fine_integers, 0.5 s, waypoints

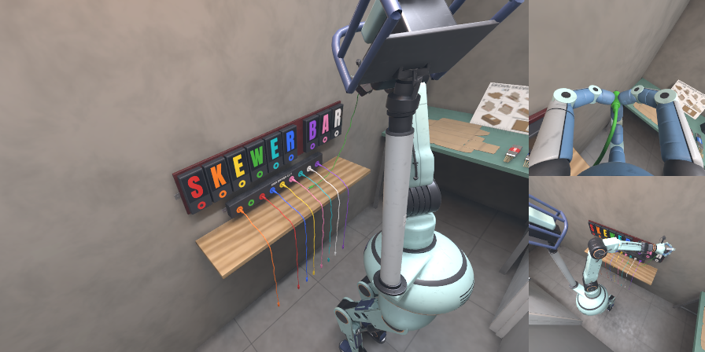R 486 -480 1310, 52 -84 -16, -85 -49 -18, 7, tips 0 -12 132, 9 5 132, -10 5 131. Base. Camera -244 711 1661, 68 -47 -56, -62 -78 -10
48593,-48006,131015,16993,-11649,16071,657,0,-1223,13153,907,533,13194,-967,545,13112,0,0,0

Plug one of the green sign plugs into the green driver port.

49724,-48905,141860,15784,-10263,17220,0,0,127,12103,-842,-568,11544,784,-661,11416,2,0,0
